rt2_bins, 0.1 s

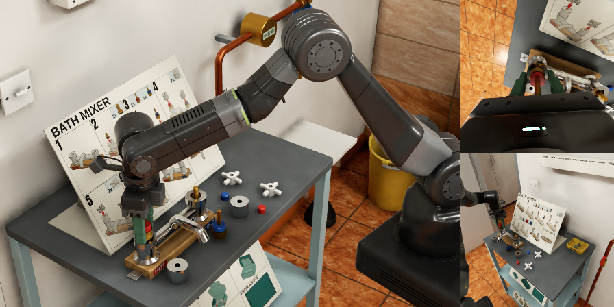R 432 497 97, 0 0 -100, 58 -82 0, 43. Base. Camera -501 1161 1046, 59 -58 -56, -70 -72 0

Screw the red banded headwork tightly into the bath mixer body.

0 128 128 128 128 128 129 248 128 128 128
